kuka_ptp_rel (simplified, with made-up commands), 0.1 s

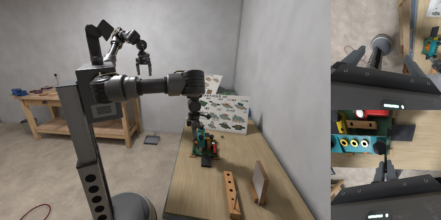R joints 94 28 -116 97 -66 0 -5, 533 -227 155, 2 0 -100, -29 -96 0, 9. L joints 149 41 -112 133 -73 44 -145, 360 261 488, 0 0 -100, 57 -82 0, 110. Torso joints 886. Base. Camera 99 -1005 691, 29 88 -37, 94 -33 -5

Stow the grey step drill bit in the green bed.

R: PTP_REL {A1 -0.14, A2 0.26, A3 0.00, A4 0.10, A5 0.36, A6 -0.43, A7 -0.17}
R: GRIP(0.0)
L: PTP_REL {A1 -0.07, A2 -0.09, A3 -0.02, A4 -0.09, A5 0.01, A6 -0.03, A7 -0.02}
